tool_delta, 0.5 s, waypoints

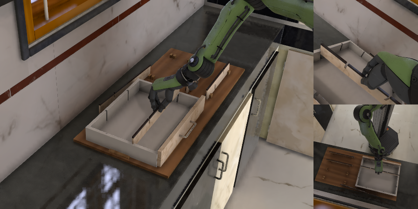R 55 918 1293, -13 99 -3, -95 -11 28, 0, tips 16 39 123, 23 55 125, 4 52 124, -13 49 121. Base. Camera 1017, 3 57 82, 100 -5 0

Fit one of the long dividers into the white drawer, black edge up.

R499499509500500500500t504533483i497479490m501492496r501494497 B500500500
